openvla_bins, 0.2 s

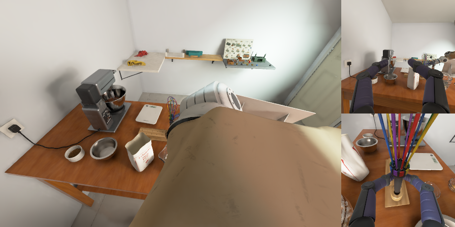R 10 44 781, -85 18 49, 26 -66 71, 14, tips 0 -15 146, 0 16 145. L -324 328 228, -2 -86 51, 100 -6 -6, 44, tips 0 31 146, 0 -30 146. Base. Head -72 42. Camera 721, 0 -74 -67

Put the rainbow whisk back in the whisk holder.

127 132 132 128 128 128 1 128 128 128 128 128 128 128 128 128 128 128 128 90 128 128 128 128 128 128 128 128 128 128 128
